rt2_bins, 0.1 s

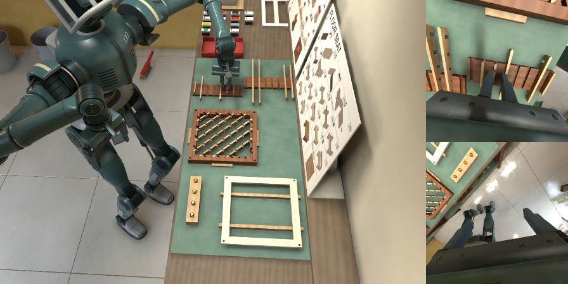R 360 -298 1188, 0 0 -100, 0 -100 0, 110. L 341 348 913, -1 0 -100, -90 -44 0, 18. Base. Camera 972 -673 2057, -35 51 -79, 84 55 -2

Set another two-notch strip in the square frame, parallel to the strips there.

0 128 128 128 128 128 128 0 128 132 127 128 128 131 214 128 128 128
